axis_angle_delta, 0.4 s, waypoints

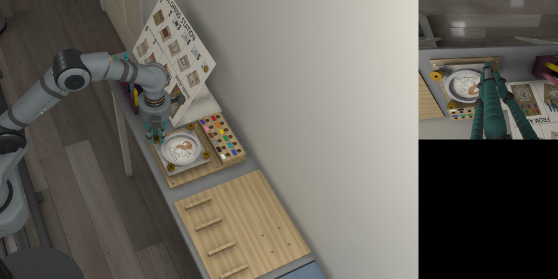R 599 77 917, -1 1 -100, -69 73 2, 24. Base. Camera 299 -895 2295, 27 53 -81, 91 -41 4

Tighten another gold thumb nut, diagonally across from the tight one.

position: 0.2 -0.1 0.0; rotation: -0.02 -0.01 -1.00 43.6; gripper: 0.0
